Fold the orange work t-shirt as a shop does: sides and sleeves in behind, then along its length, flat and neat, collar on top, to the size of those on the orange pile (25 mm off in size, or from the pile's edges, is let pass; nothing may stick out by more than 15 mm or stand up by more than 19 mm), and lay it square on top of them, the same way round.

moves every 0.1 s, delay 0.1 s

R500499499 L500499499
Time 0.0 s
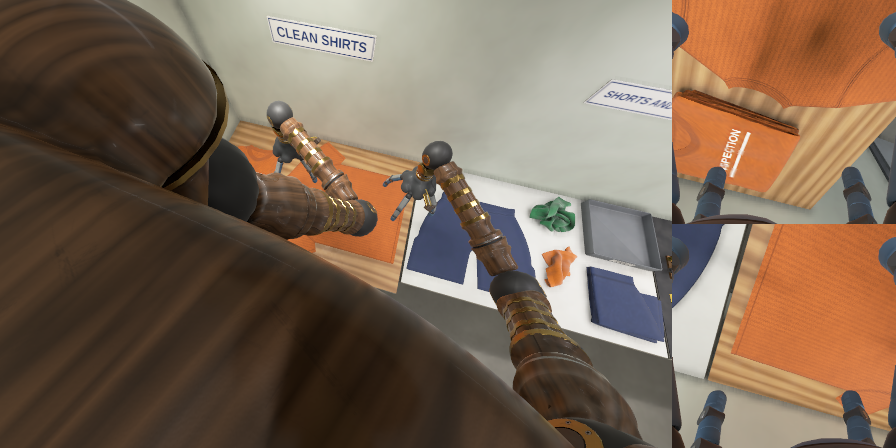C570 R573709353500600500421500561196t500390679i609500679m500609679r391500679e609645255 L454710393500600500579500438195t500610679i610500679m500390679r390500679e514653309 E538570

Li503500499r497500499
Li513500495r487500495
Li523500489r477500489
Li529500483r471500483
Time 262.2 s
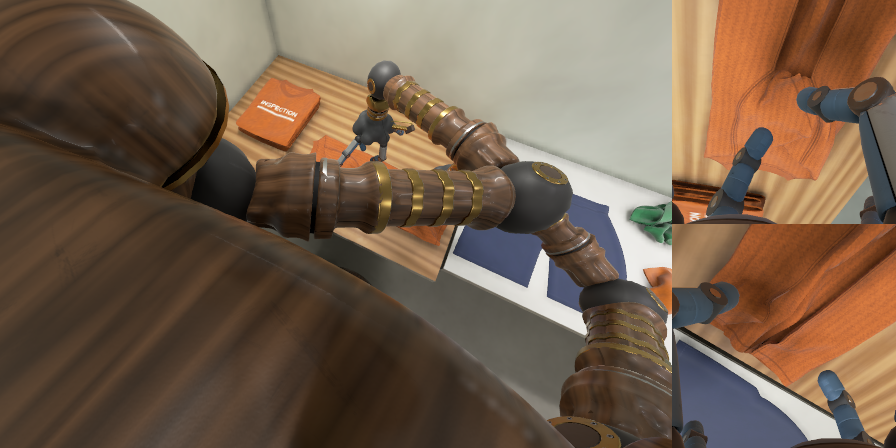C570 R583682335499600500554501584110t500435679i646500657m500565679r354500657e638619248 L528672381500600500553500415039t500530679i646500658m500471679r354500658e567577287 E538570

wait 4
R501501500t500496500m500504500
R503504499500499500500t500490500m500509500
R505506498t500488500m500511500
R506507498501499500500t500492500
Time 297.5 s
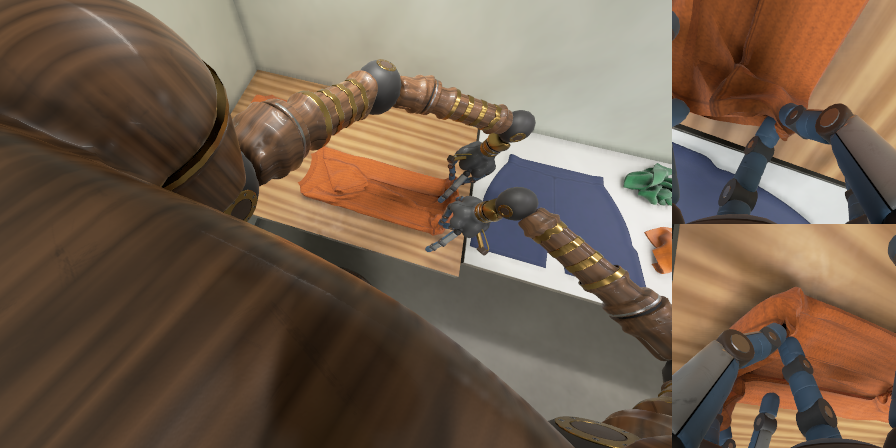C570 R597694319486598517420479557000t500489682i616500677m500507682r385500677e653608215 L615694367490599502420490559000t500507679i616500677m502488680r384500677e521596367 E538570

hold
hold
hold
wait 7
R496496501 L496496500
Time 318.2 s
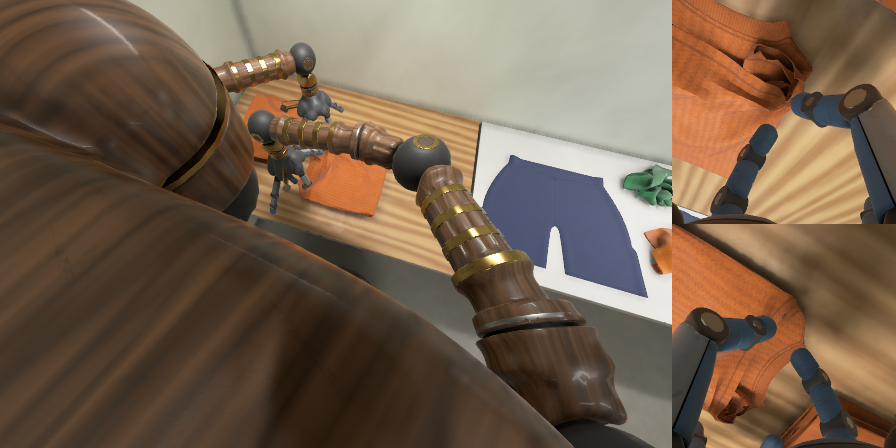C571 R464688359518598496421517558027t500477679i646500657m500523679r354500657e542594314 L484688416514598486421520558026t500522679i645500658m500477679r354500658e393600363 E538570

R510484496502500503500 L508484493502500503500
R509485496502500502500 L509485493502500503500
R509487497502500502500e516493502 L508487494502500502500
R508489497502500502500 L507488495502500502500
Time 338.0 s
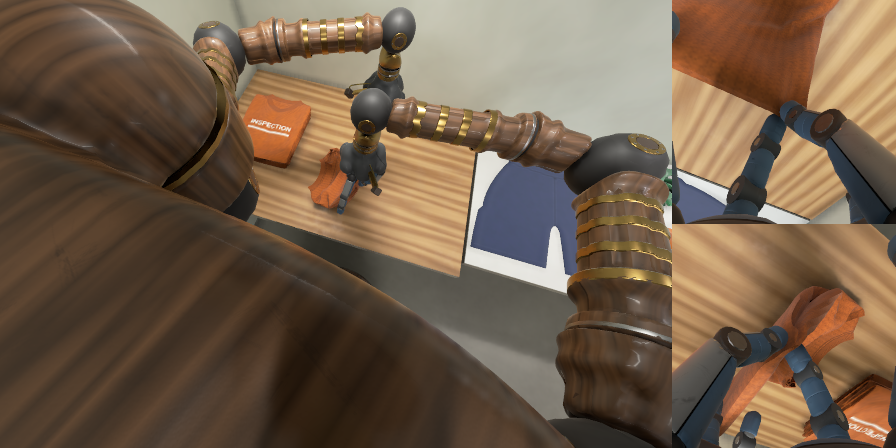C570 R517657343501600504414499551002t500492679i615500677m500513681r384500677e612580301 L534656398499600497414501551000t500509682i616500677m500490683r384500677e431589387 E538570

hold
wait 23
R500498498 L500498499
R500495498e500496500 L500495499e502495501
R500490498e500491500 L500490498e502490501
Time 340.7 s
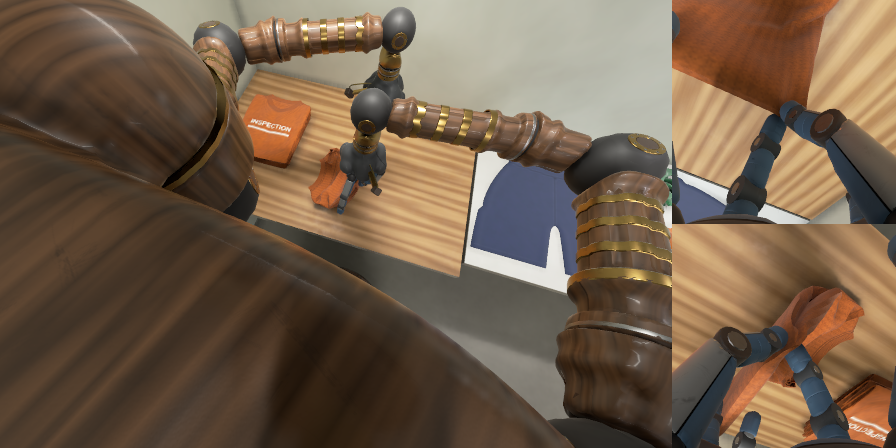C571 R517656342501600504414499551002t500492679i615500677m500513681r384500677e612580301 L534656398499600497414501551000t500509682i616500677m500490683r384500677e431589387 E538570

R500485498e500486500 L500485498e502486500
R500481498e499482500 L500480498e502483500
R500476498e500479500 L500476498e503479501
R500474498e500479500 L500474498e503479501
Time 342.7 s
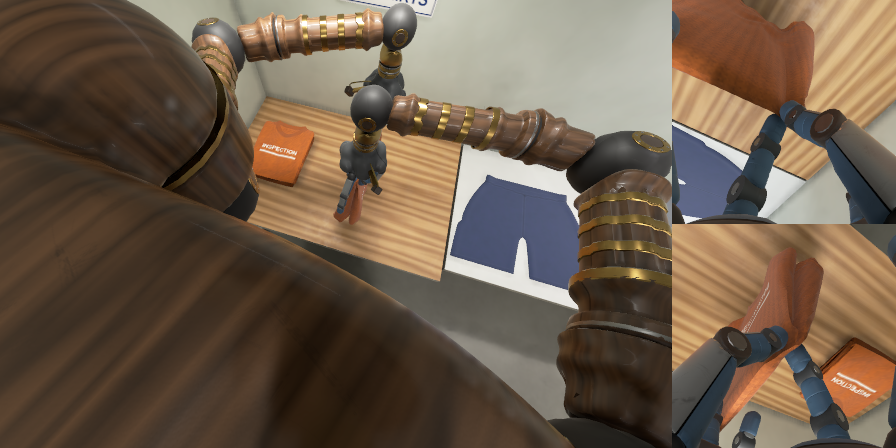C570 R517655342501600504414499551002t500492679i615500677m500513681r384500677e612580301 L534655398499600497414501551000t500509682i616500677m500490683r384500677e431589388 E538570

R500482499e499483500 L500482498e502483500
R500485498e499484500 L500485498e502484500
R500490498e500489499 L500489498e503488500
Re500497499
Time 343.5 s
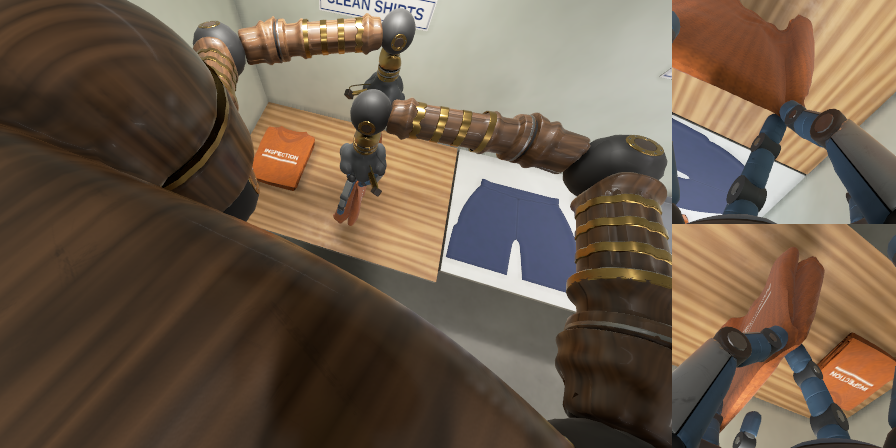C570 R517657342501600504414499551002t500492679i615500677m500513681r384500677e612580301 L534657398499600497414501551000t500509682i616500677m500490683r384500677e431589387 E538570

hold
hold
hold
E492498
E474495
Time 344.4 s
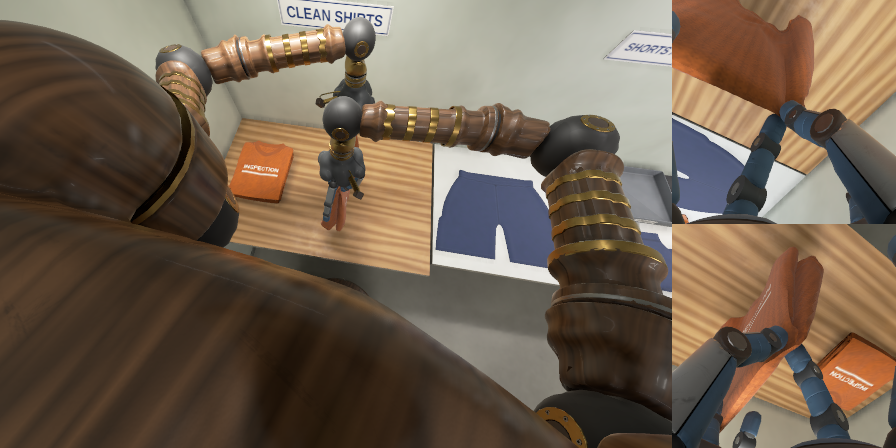C568 R497657343500600504406499535002t500492679i615500677m500513681r384500677e599581320 L505657401500600497406501535000t500509682i616500677m500490683r384500677e405589372 E527568

E354470
E340467
E331466
E328465
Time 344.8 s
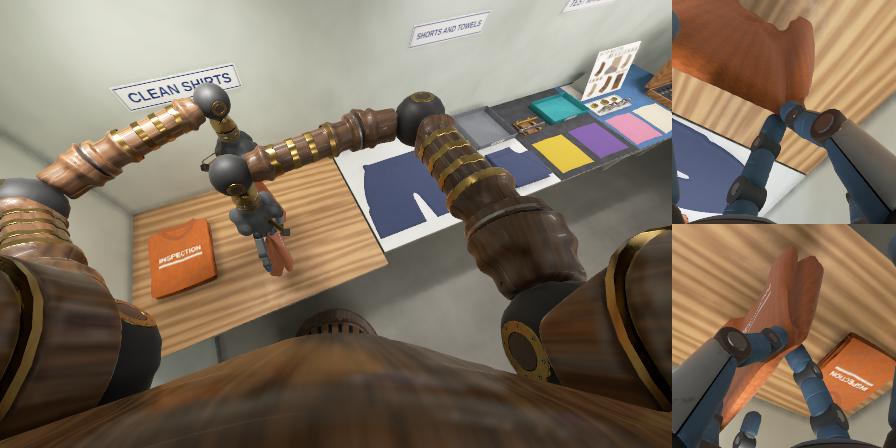C561 R437659322498600503403499476002t500492679i615500677m500513681r384500677e534583360 L410659373502600497403501475000t500509682i616500677m500490683r384500677e345591293 E493561

E330465
E338467
E351469
E368473
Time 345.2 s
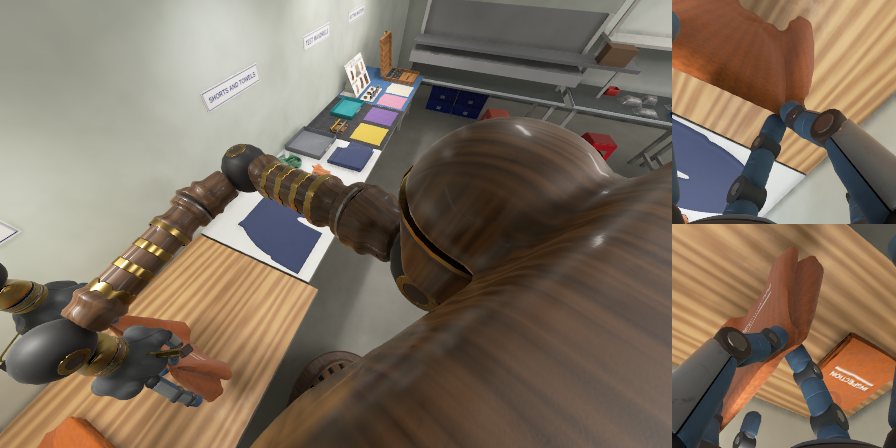C552 R394662255496600501445499416002t500492679i615500677m500513681r384500677e439585349 L339662275503600499446501416000t500509682i616500677m500490683r384500677e346594171 E450552

R502499500 E390477
E416483
E444489
hold
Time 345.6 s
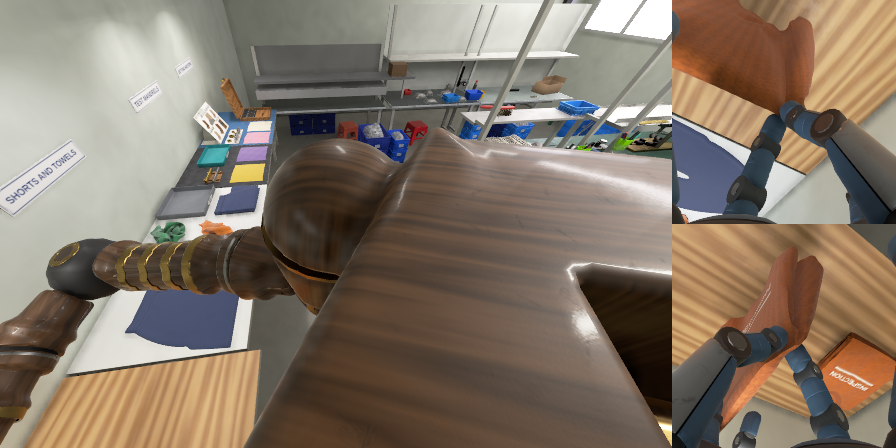C546 R396664199496600499494499400002t500492679i615500677m500513681r384500677e389587302 L339664189503600501495501400000t500509682i616500677m500490683r384500677e396596102 E420546

hold
hold
hold
hold
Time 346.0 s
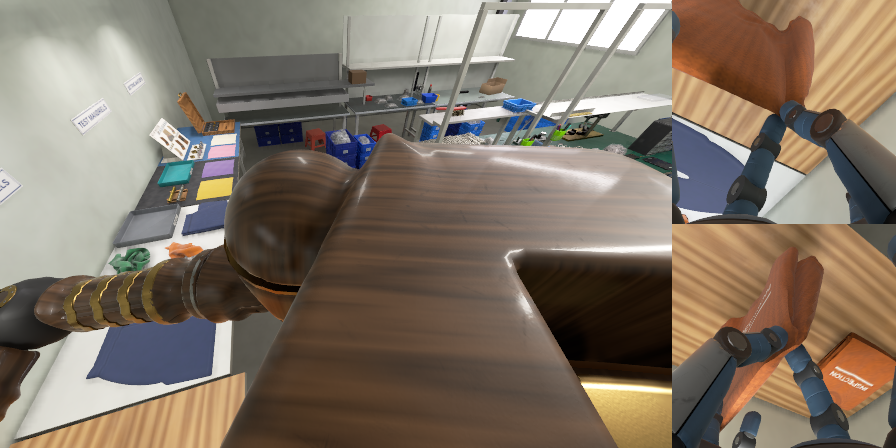C545 R400664188496600499505499400002t500492679i615500677m500513681r384500677e382588290 L344664172503600501505501400000t500509682i616500677m500490683r384500677e410596092 E414545

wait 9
E504500
E520503
E545507
E576513
E605517
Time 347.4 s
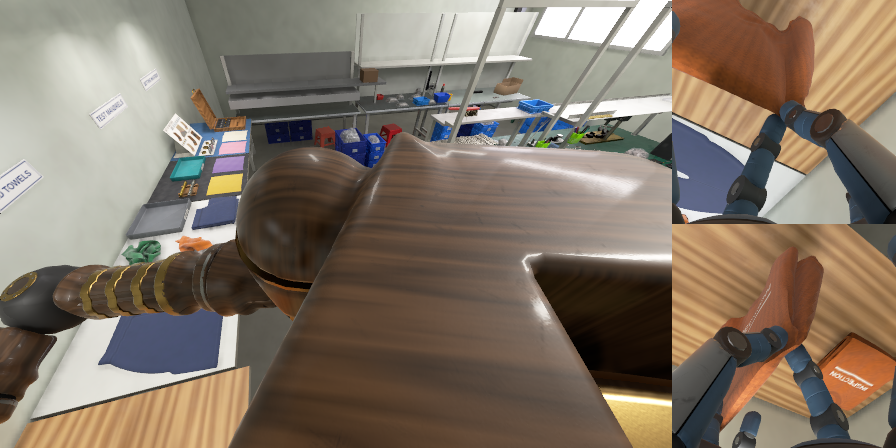C545 R397664195496600499497499400002t500492679i615500677m500513681r384500677e387587299 L341664184503600501497501400000t500509682i616500677m500490683r384500677e400596099 E418546

E630521
E647524
E658526
E659527
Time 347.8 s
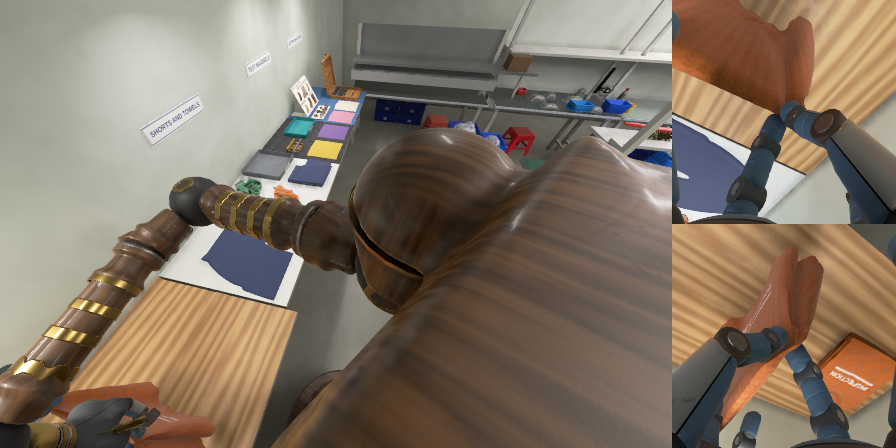C550 R393662251496600501448499414002t500492679i615500677m500513681r384500677e435586346 L338662269503600499448501414000t500509682i616500677m500490683r384500677e348594166 E448551

E653526
E638523
E616519
E588514
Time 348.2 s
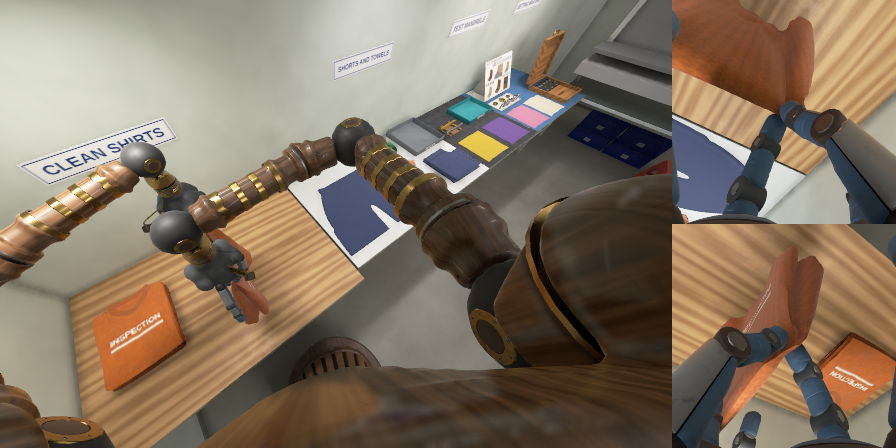C557 R428660314498600503406499466002t500492679i615500677m500513681r384500677e521584362 L396660362502600497406501466000t500509682i616500677m500490683r384500677e340592276 E487557

E555509
hold
hold
hold
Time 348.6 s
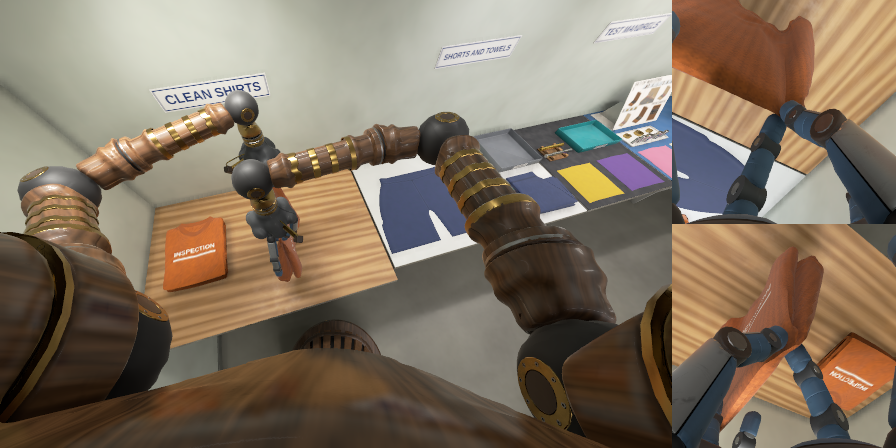C560 R456660332499600504400499496002t500492679i615500677m500513681r384500677e558583350 L440659388501600497400501496000t500509682i616500677m500490683r384500677e360591323 E504560

hold
hold
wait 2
B496499504
B487497512
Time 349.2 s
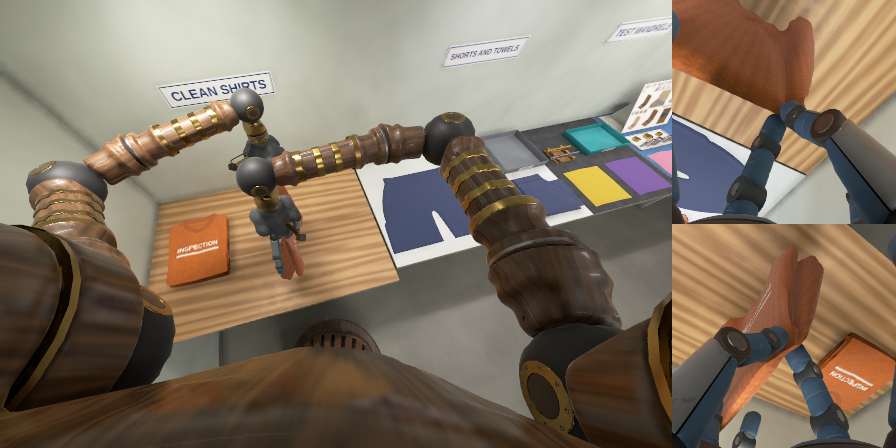C560 R457659333499600504400499497002t500492679i615500677m500513681r384500677e560583349 L442659389501600497400501497000t500509682i616500677m500490683r384500677e361591324 E505560

B474493523
B462489534
B452485543
B445483548
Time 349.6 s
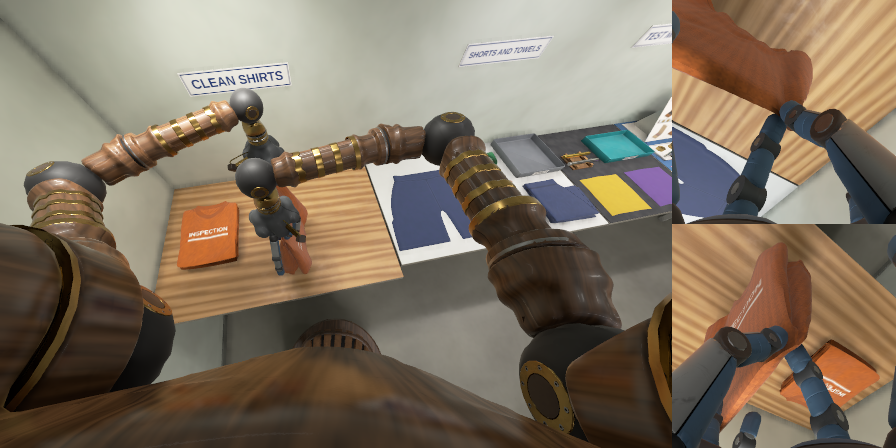C561 R457660330499600503400499497002t500492679i615500677m500513681r384500677e561583348 L442659386501600496400501497000t500509682i616500677m500490683r384500677e362591326 E505560

B441482552
B442482553
B445482550
B450484545
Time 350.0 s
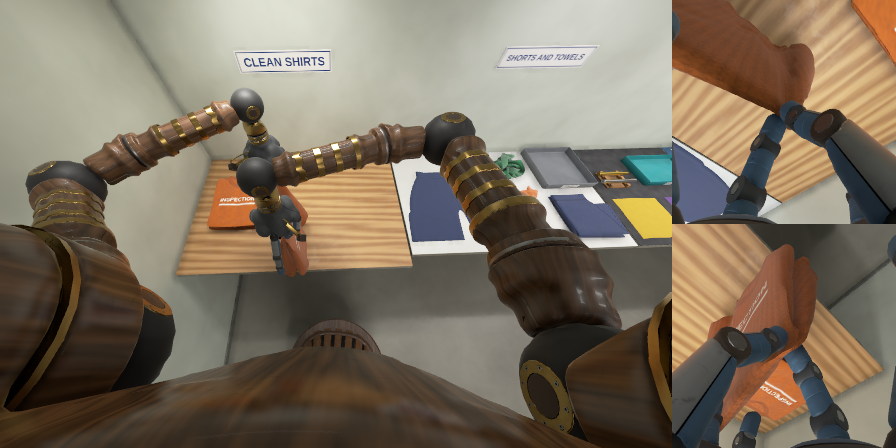C560 R458659333499600504400499497002t500492679i615500677m500513681r384500677e563583353 L443659389501600497400501497000t500508682i616500677m500490684r384500677e363591332 E505560

B458487539
B469490530
B481494518
hold
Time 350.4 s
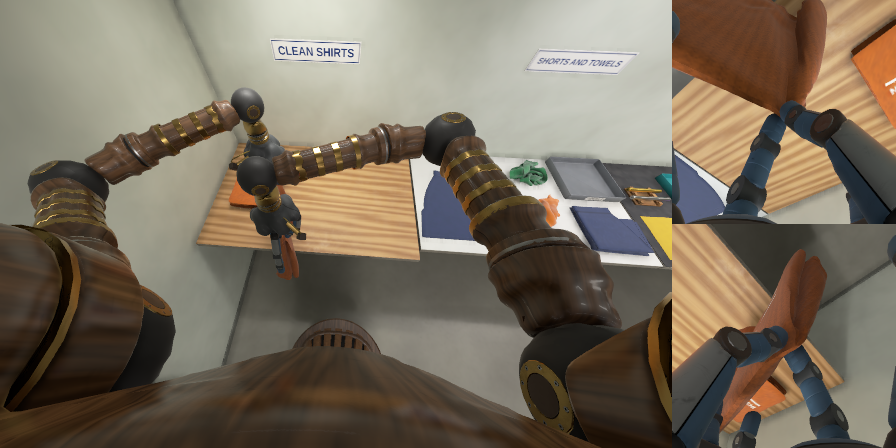C560 R457659334499600504400499497002t500492679i615500677m499513681r384500677e561583352 L442659390501600497400501497000t500508682i616500677m500490684r384500677e362592329 E505560

hold
hold
hold
R501497493500500500500
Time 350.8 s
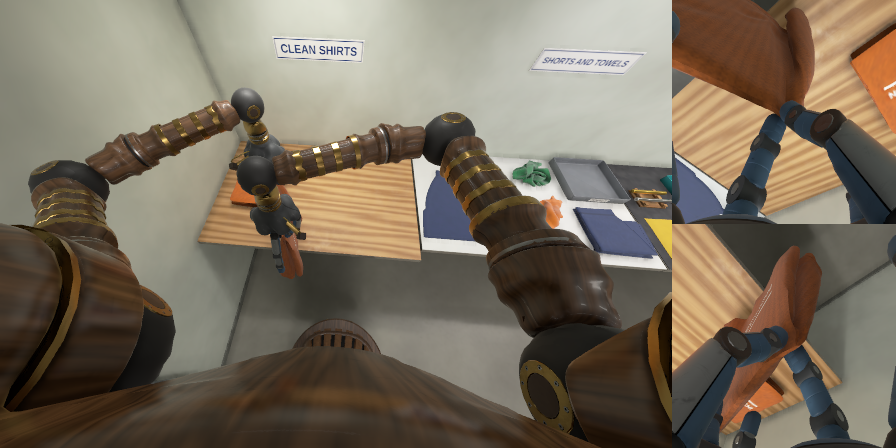C560 R457660333499600503400499497002t500492679i615500677m499513681r384500677e560583348 L442660389501600496400501497000t500508682i616500677m500490684r384500677e361591324 E505560

hold
hold
hold
hold
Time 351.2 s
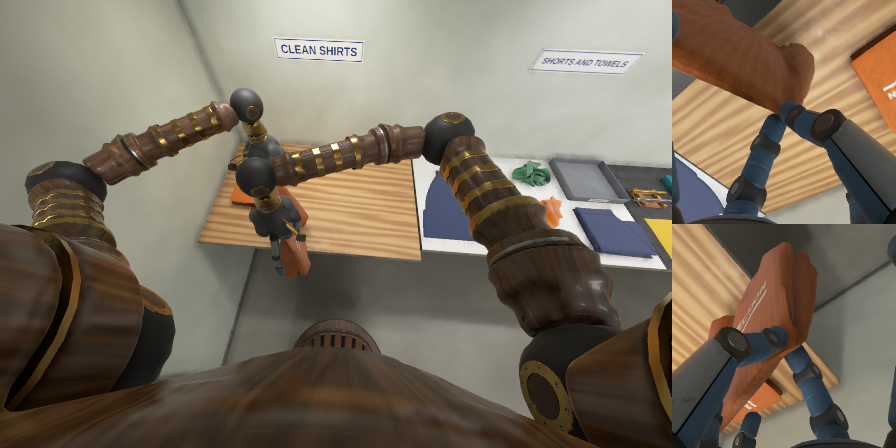C560 R457659332499600504400499497002t500492679i615500677m499513681r384500677e560583350 L442659389501600497400501497000t500508682i616500677m500490684r384500677e361591325 E505560

hold
hold
hold
hold
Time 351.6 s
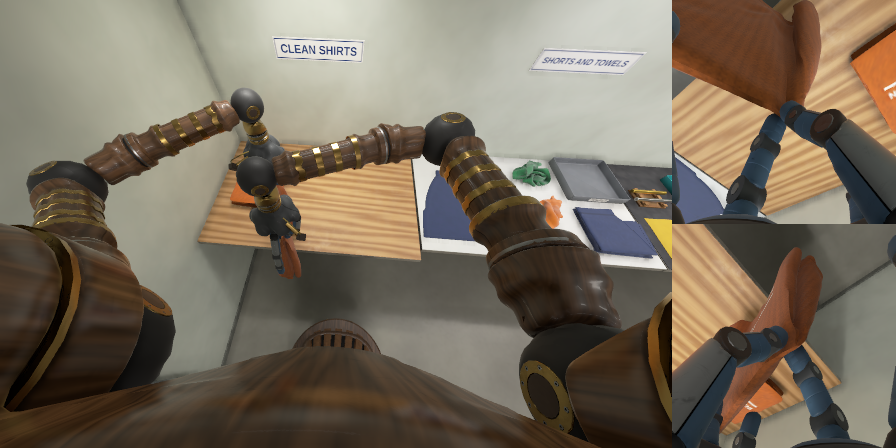C560 R457660332499600503400499497002t500492679i615500677m499513681r384500677e560583349 L442659389501600497400501497000t500508682i616500677m500490684r384500677e361591324 E505560

hold
hold
hold
L501499499
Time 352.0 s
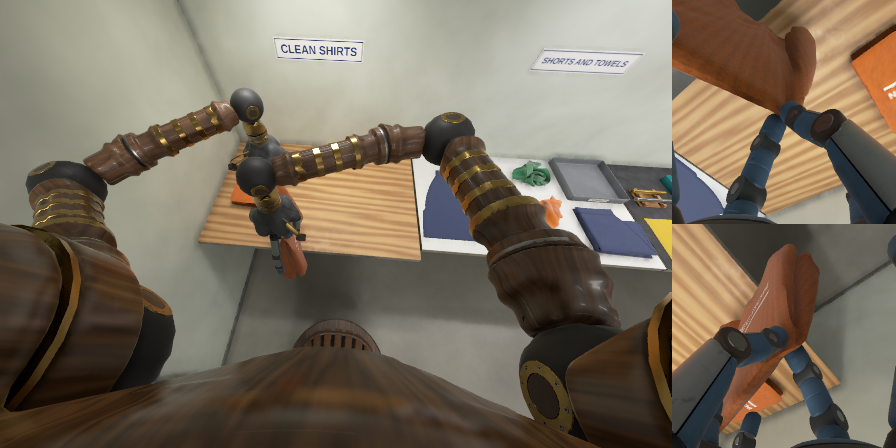C560 R457659333499600503400499497002t500492679i615500677m499513681r384500677e560583349 L442659389501600497400501497000t500508682i616500677m500490684r384500677e361591324 E505560

hold
R501499498
hold
hold
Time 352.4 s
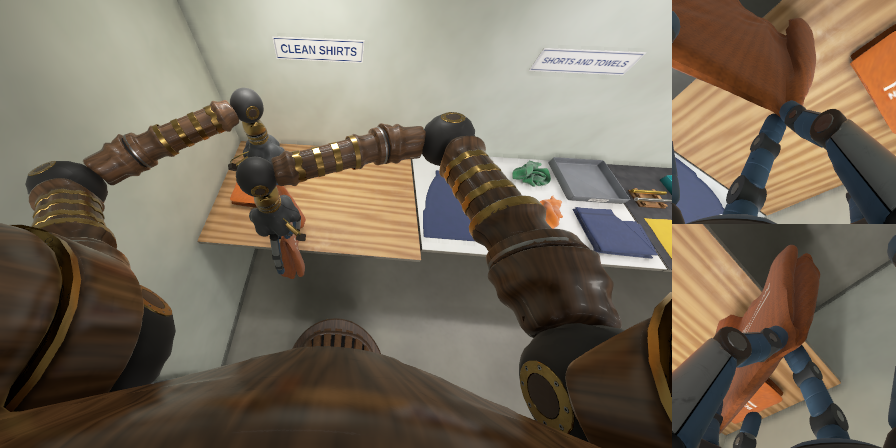C560 R457659332499600503400499497002t500492679i615500677m499513681r384500677e560583349 L442659388501600497400501497000t500508682i616500677m500490684r384500677e361591324 E505560

hold
hold
hold
hold
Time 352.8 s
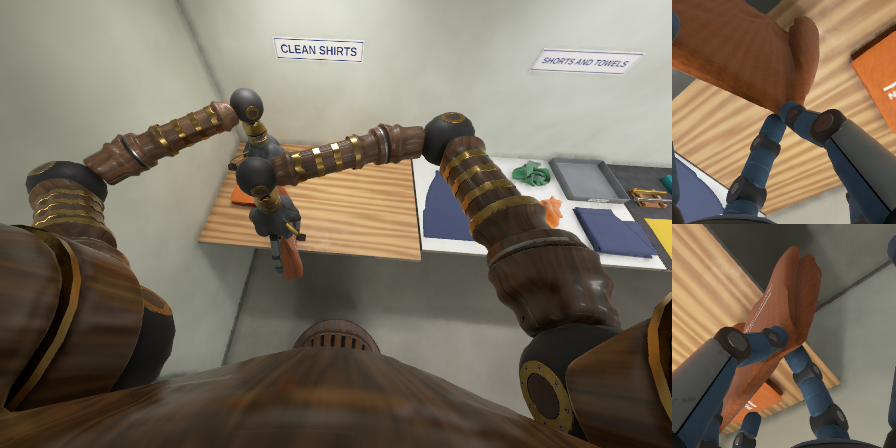C560 R457659332499600503400499497002t500492679i615500677m499513681r384500677e560583349 L442659388501600497400501497000t500508682i616500677m500490684r384500677e361591324 E505560

hold
hold
hold
hold
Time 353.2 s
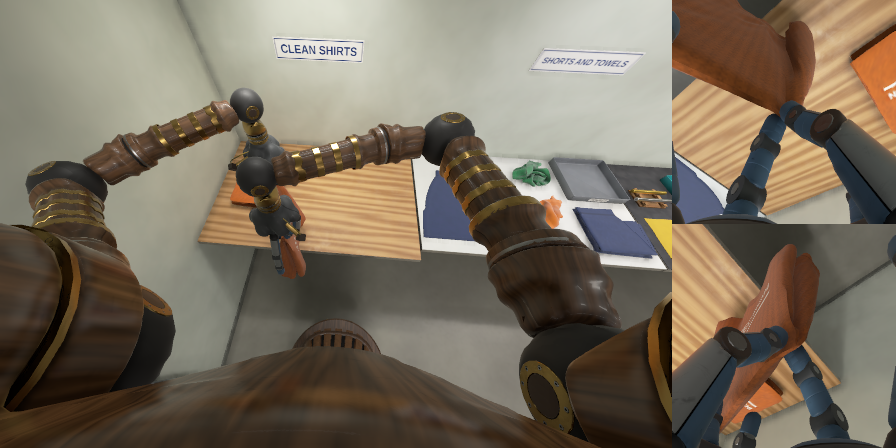C560 R457659332499600503400499497002t500492679i615500677m499513681r384500677e560583349 L442659388501600497400501497000t500508682i616500677m500490684r384500677e361591324 E505560

hold
hold
hold
hold
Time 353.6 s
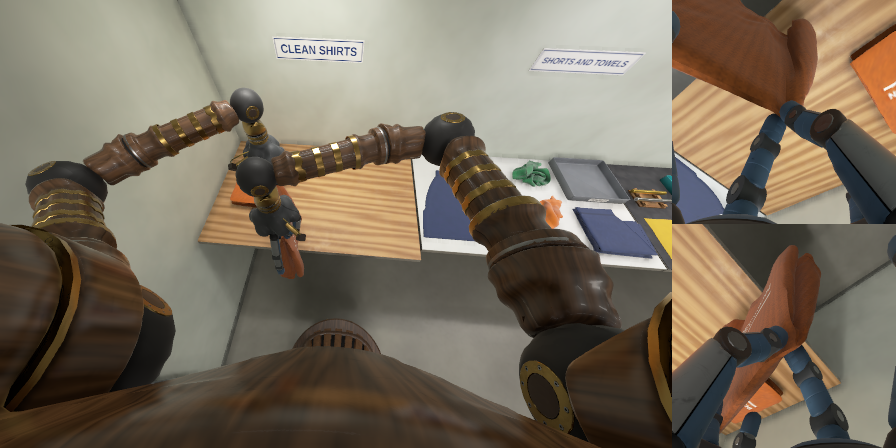C560 R457659332499600503400499497002t500492679i615500677m499513681r384500677e560583349 L442659388501600497400501497000t500508682i616500677m500490684r384500677e361591324 E505560

hold
R504499498500498500500 L502499497500499500500
R507499498500497500500 L502500496500497500500
R509499498500496500500 L502500496500496500500
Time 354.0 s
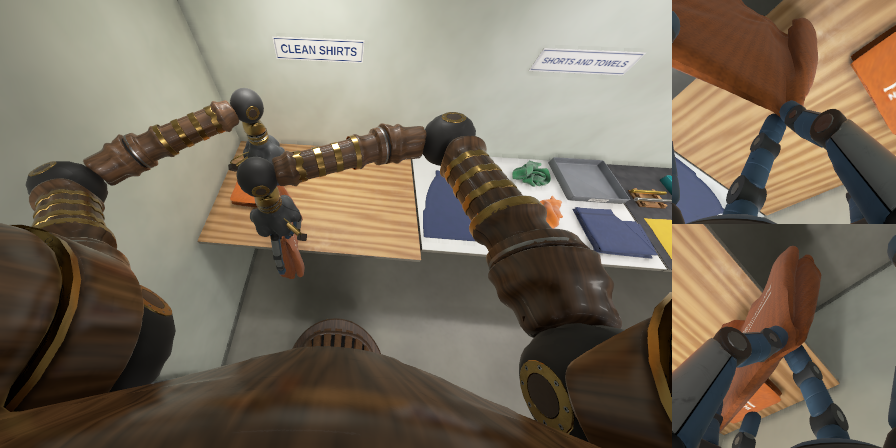C560 R458659332499600503400499495002t500492679i615500677m499513681r384500677e560583349 L442659388501600497400501495000t500508682i616500677m500490684r384500677e361591324 E505560

R510499498500496500500 L502499496500496500500
R511499498500496500500 L502499495500496501500
R511499498500495500500 L502499494500495501500
R512499498500495500500 L503499494500495500500
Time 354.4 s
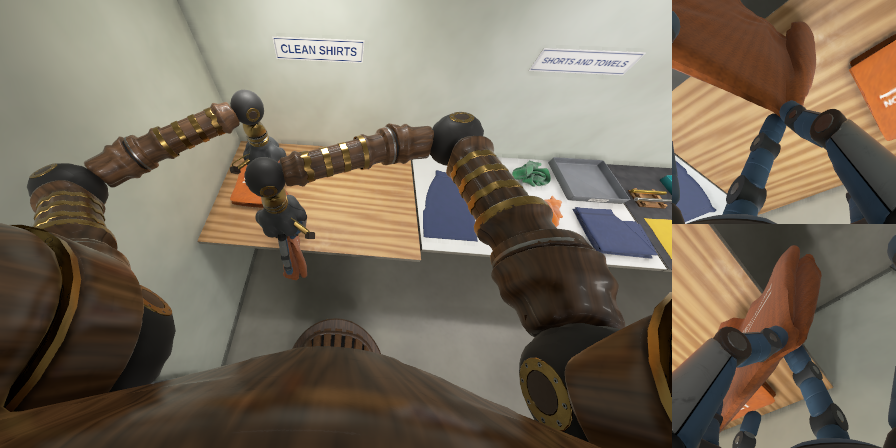C560 R462659332499600503401499489002t500492679i615500677m499513681r384500677e564583349 L442660387501600497401501489000t500508682i616500677m501490684r384500677e361592324 E505560

R514500498500494500500 L502499494500494500500
R515500498500493500500 L502499493500494500500
R515500498500493500500 L503499492500493500500m499545468
R516500498500493499500e514494500 L503500492500493500500
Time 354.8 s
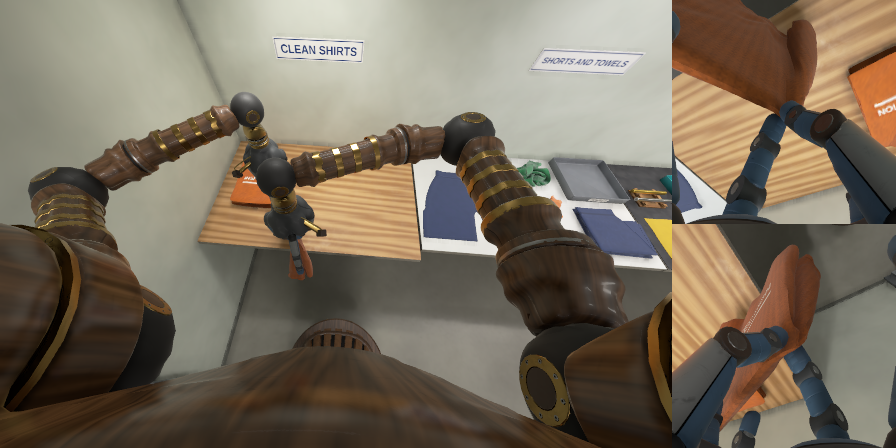C560 R467660332498600503402499479002t500492679i615500677m499513681r384500677e570583349 L443660384501600497402501480000t500508682i616500677m501490684r384500677e360594322 E505560

R517500498500493499500 L503500492500493500500
R517499499500493500500 L503499491500492500500
R517500499500492500500 L504499490500492500500
R519500500500491500500 L504499490500492500500
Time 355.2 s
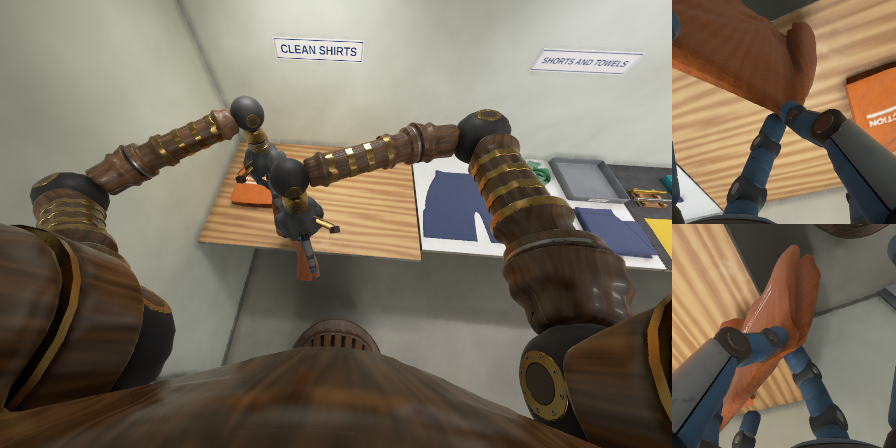C560 R474660332498600503405499468002t500492679i615500677m499513681r384500677e577581348 L444660381502600497405501468000t500509682i616500677m501490684r384500677e360596321 E505560

R519500499500491500500 L504500490500491500500
R519500500500491500500 L504500489500491500500e500504498
R519500500500491500500 L505500488500491500500e500502499
R519499500500491500500 L504499488500491500500
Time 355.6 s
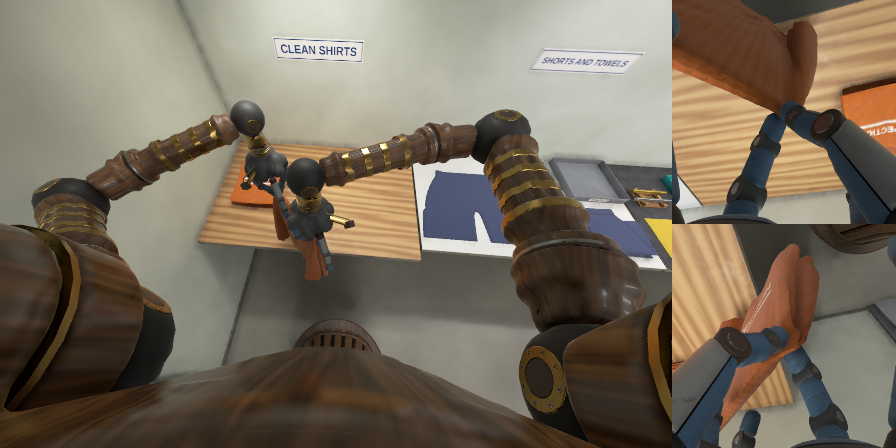C560 R482660332497600503411499455002t500492679i615500677m498513681r384500677e585580347 L445660377502600497410501456000t500508682i616500677m501490684r384500677e359598319 E505560

R519500501500491499500 L505499487500491500500
R519500501500491499500e518494496 L505500487499490500500
R519500501500490500500e519493495 L506500487499490500500
R519500502500490500500e519493495 L506500487500490500500
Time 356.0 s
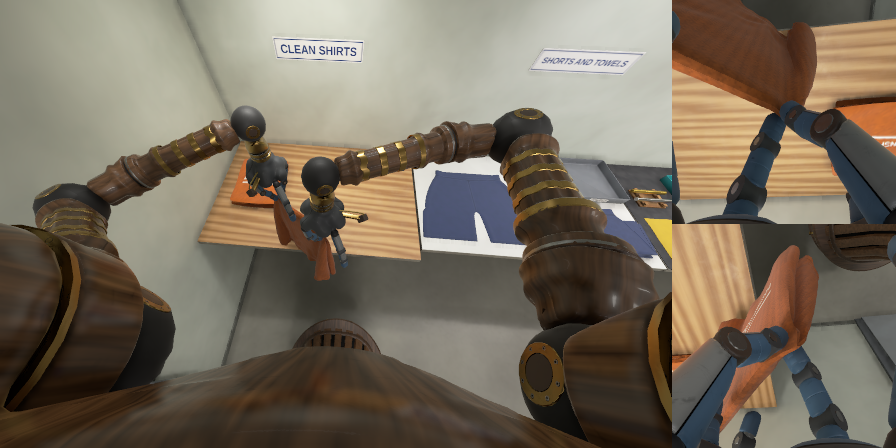C560 R490661333497600502418499443002t500492679i615500677m498513681r384500677e593578345 L447661372503600497418501443000t500508682i616500677m501490684r384500677e358600317 E505560

R518500502500491500500 L506500487500491500500
R518500502500491500500 L506500486500491500500
R518500502500490500500 L507499486500490501500
R517500502500490500500 L507500486500490500500
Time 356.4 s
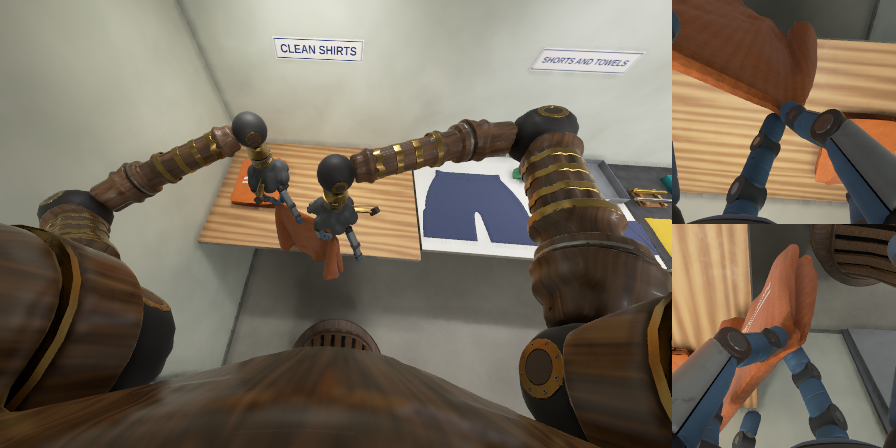C560 R497661335497600502427499431002t500492679i615500677m498513681r384500677e601575342 L449661367503600498428501431000t500508682i616500677m501490684r384500677e358603315 E505560

R517500502500491500500 L507500486500491500500e499495501
R516500502500491500500 L507499486500491500500e498488504
R515500503500492500500 L507499487500492500500e499491504
R514500503500492499500 L508500487499492500500e500499502
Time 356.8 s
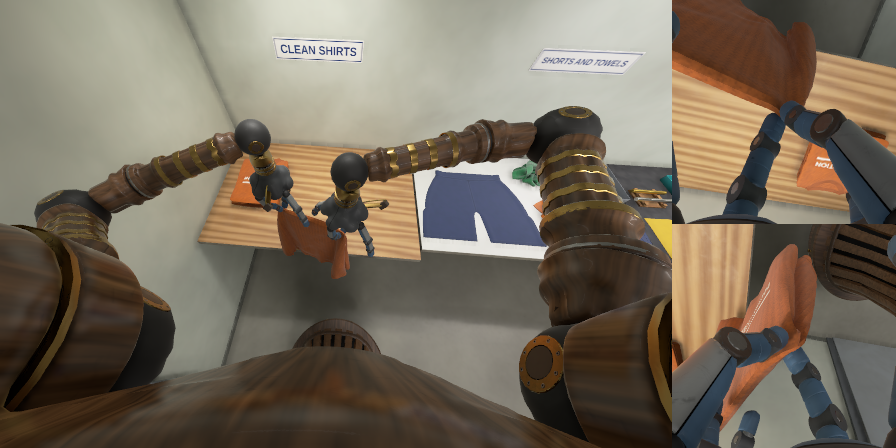C560 R504661336496600501438499421002t500492679i615500677m497513681r384500677e608573339 L452661361503600499438501421000t500508682i616500677m501490684r384500677e357603315 E505560

R514499503500492500500 L507499487499492500500
R513500503500492500500 L507500487500492500500
R513500502501492500500 L508500488500492500500
R512500502501493500500 L508500488500493500500
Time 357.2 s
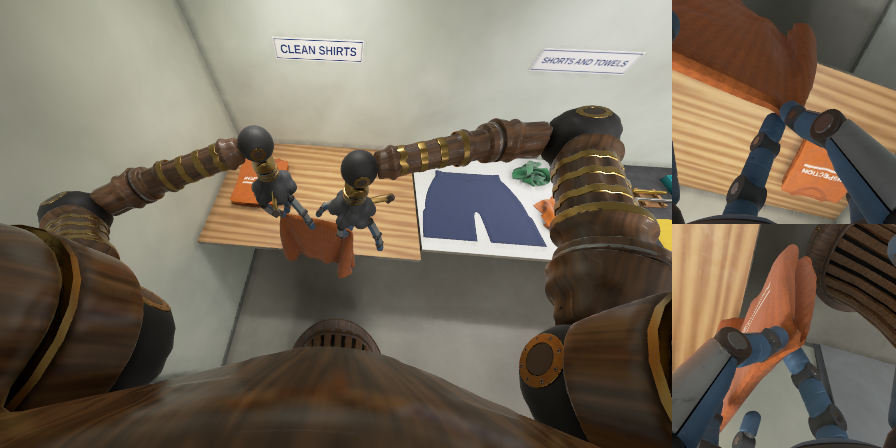C560 R509662338497600501448499414002t500492679i615500677m497513681r384500677e613572337 L454662356503600499449501414000t500508682i616500677m502490684r384500677e358604315 E505560

R511500502500493500500 L507500488500494500500
R510500502500494500500 L506499489500494500500e503498504
R509499502500494500500 L506499490500494500500e501492506
R508499502500494500500 L506499491500494500500e501490507
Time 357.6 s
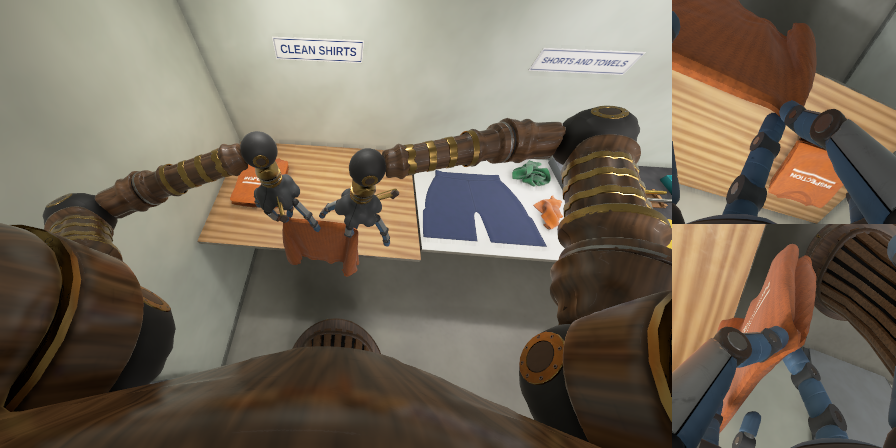C560 R514662340496600501458499409002t500492679i615500677m497513681r384500677e618570335 L457662352504600499457501410000t500508682i616500677m502490684r384500677e358606315 E505560

R508500502500495500500 L506500491500495500500e501492506
R507500501500496500500 L506500492500496500500e502496505
R507499500500496500500 L505499493500496500500
R506499500501497500500 L504499493500496500500
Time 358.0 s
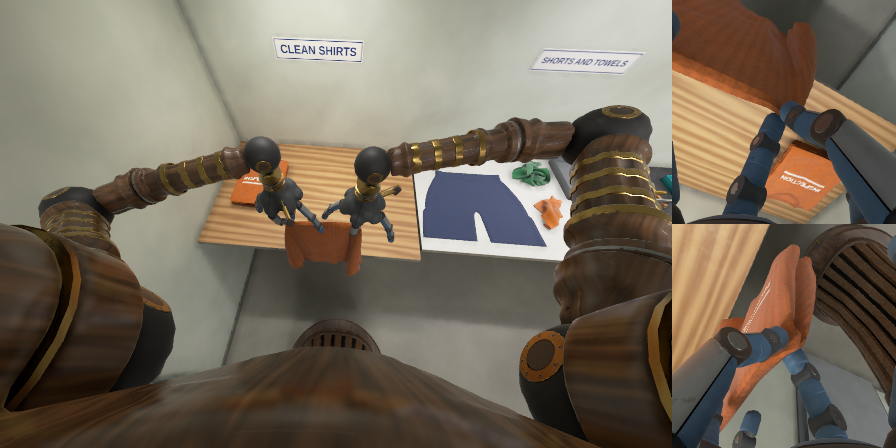C560 R517662341496600500465499406001t500492679i615500677m496513681r384500677e620569333 L459662349504600500464501407000t500508682i616500677m502490684r384500677e358602317 E505560

R504500500501497500500 L504499494500497500500
R503500499
L501499498
R501499499
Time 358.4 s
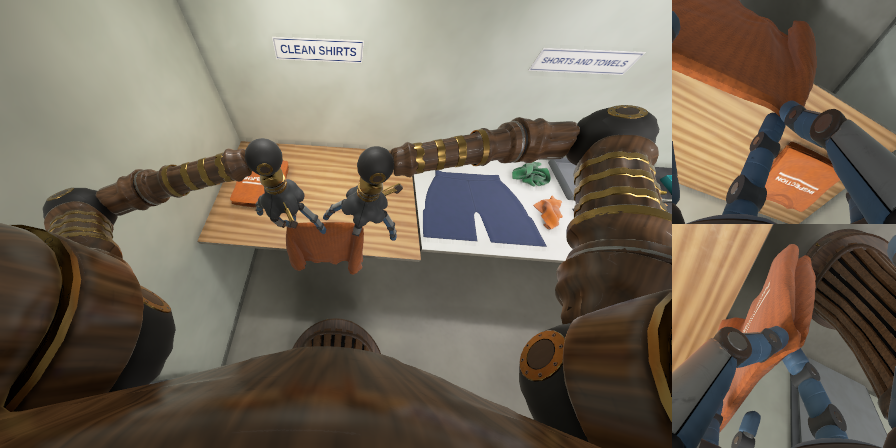C560 R518662341496600501468499405001t500492679i615500677m496513681r384500677e622569332 L460662347504600500468501405000t500508682i616500677m502490684r384500677e359604317 E505560

hold
hold
hold
L501499498
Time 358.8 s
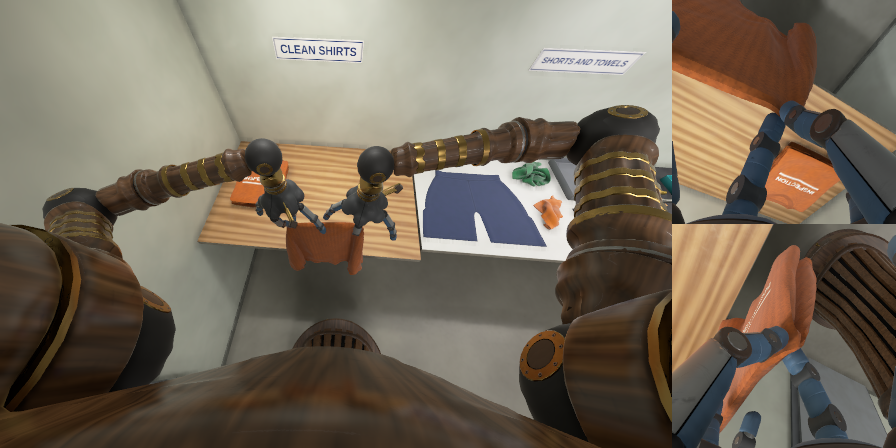C560 R518662341496600501468499405001t500492679i615500677m496513681r384500677e622568332 L460662347504600500468501405000t500508682i616500677m502490684r384500677e359604317 E505560

hold
hold
L501499498
R500500498 L501500498
R500503496 L502503496
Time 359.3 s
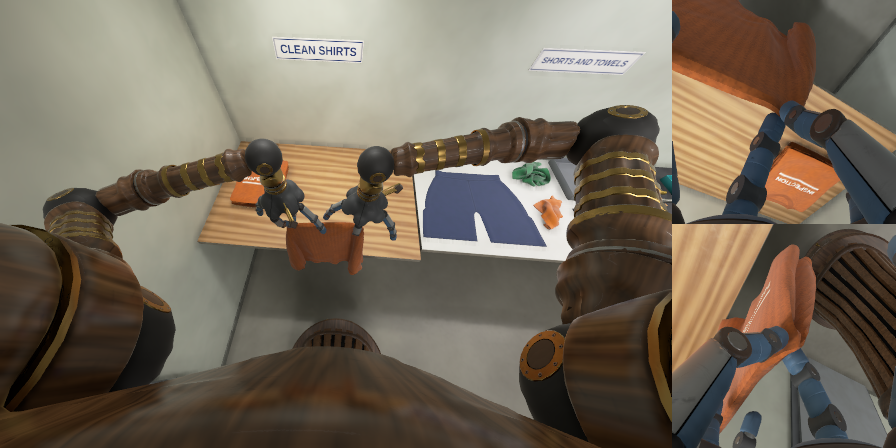C560 R518662341496600501468499405001t500492679i615500677m496513681r384500677e622568332 L460662347504600500468501405000t500508682i616500677m502490684r384500677e359604317 E505560

R499505495 L502505494
R499507494 L501507493
R500508493500500500500 L500508493
R500509492e497505501 L500509492
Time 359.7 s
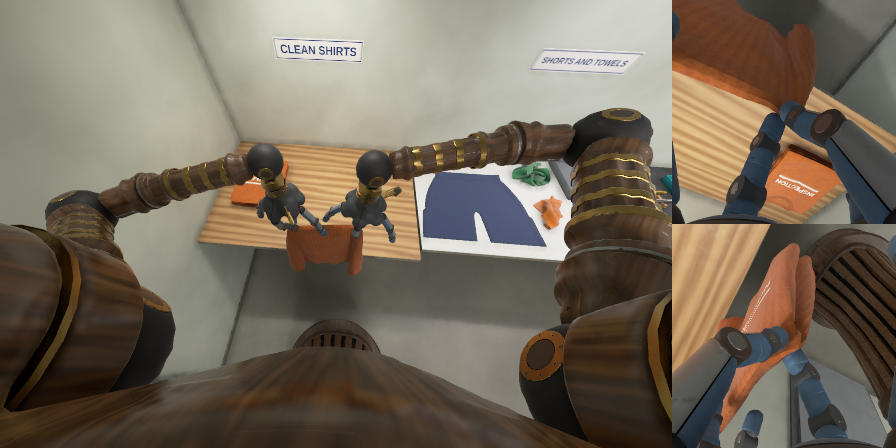C560 R517665340496600500468499405001t500492679i615500677m496513681r384500677e621570332 L461665345504600500468501405000t500508682i616500677m502490684r384500677e359605316 E505560

R500510491e498504501 L500510492
R500511491 L500511491
R500512491 L500512491
R500514491 L500514491
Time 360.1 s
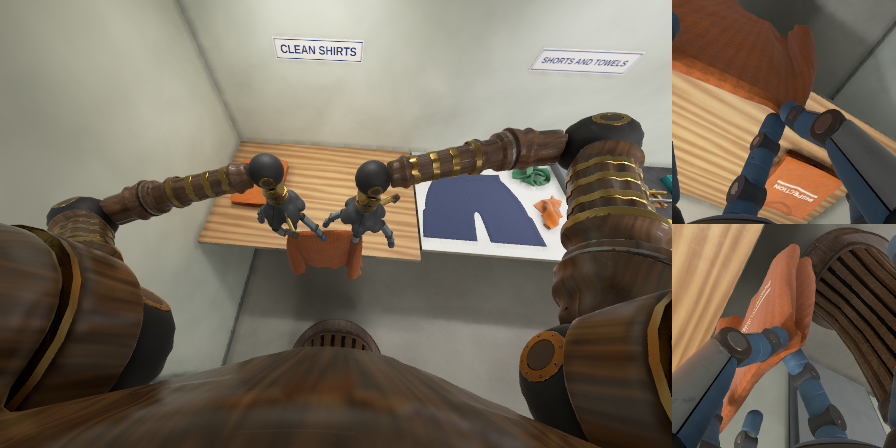C560 R517669337496600500468499405001t500492679i615500677m496513681r384500677e620573333 L461669342504600500468501405000t500508682i616500677m502490684r384500677e358608314 E505560

R500515491 L500515491
R500515491 L500515491
R500516492 L500516492
R500518493 L500518493
